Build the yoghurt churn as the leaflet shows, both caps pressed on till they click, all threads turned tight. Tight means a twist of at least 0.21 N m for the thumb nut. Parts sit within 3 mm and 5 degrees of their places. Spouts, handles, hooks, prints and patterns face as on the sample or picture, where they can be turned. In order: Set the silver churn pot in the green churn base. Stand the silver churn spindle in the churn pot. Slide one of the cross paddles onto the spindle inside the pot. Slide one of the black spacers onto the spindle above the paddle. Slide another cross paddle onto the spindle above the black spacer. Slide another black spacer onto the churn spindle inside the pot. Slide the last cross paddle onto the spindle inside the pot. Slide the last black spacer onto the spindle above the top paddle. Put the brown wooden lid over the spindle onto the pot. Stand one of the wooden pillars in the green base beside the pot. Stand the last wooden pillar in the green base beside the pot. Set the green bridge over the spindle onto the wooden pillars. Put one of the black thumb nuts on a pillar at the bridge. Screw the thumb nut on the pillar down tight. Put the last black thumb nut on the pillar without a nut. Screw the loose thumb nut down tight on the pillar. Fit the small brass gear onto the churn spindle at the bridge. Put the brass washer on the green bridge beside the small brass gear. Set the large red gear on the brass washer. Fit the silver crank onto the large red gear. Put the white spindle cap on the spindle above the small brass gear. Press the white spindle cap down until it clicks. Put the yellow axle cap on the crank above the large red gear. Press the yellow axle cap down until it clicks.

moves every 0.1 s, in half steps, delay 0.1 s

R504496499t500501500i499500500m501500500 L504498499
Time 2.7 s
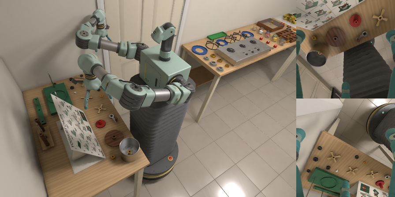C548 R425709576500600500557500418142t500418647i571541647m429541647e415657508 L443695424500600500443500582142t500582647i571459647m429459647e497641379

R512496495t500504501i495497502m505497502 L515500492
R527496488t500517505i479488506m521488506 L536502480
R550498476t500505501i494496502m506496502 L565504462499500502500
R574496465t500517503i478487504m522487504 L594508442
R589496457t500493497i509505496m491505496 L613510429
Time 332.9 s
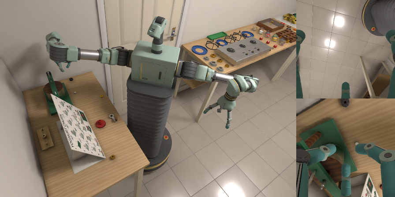C548 R361728524499600502590502456040t500472647i524514647m476515647e393653462 L620709415500600500403500522142t500582647i571459647m429459647e667682457

R515546530500586504500
R511548535500586504500
R506548535500586504500
R503548537500588504500
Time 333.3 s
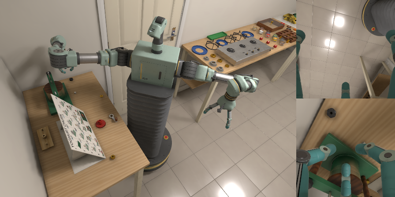C548 R363736528498600504558504419040t500472647i524514647m476515647e390663463 L620709415500600500403500522142t500582647i571459647m429459647e667682457

R497548539501586506500
R492546542501586506500
R486548547500586507500
R480552553500586507500
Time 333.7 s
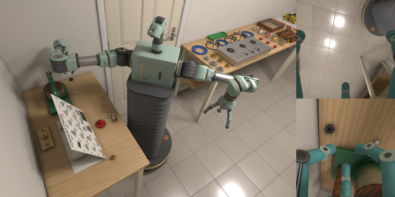C548 R363744534497600505513506401040t500472647i524514647m476515647e387674466 L620709415500600500403500522142t500582647i571459647m429459647e667682457

R474560556499580505500
R473566557499570505500
R475564549498550504500
R478556538499534503500
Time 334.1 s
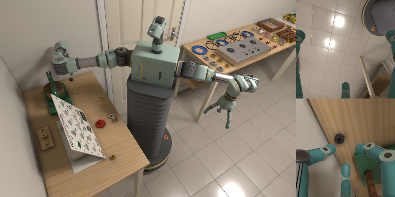C548 R359754543497600506467505406040t500472647i524514647m476515647e384684474 L620709415500600500403500522142t500582647i571459647m429459647e667682457

R486536524
hold
hold
hold
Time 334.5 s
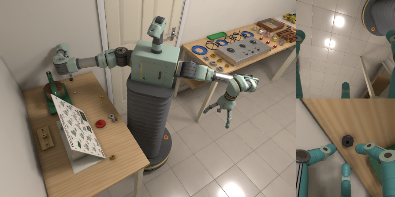C548 R356762548497600506454504412040t500472647i524514647m476515647e383689480 L620709415500600500403500522142t500582647i571459647m429459647e667682457

hold
hold
R501514502
R500532500
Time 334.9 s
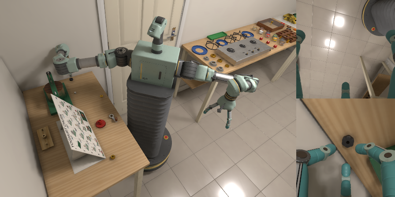C548 R356762548497600507454504412040t500472647i524514647m476515647e383689480 L620709415500600500403500522142t500582647i571459647m429459647e667682457

R500552500
R501560502
R501556502
R503546501
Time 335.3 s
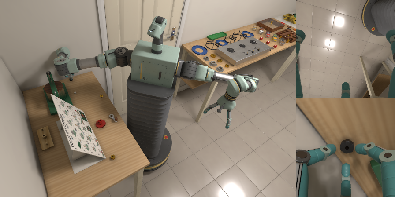C548 R356770548497600506454504412040t500472647i524514647m476515647e383692481 L620709415500600500403500522142t500582647i571459647m429459647e667682457

R503532501
R503522501
R501510502
hold
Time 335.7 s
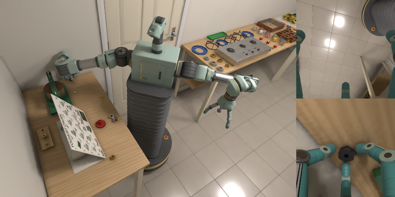C548 R356776547497600506454504411040t500472647i524514647m476515647e383695482 L620709415500600500403500522142t500582647i571459647m429459647e667682457

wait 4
R500500500
hold
hold
hold
Rt500505500i496498500m504497500
hold
Rt500505500m504497500
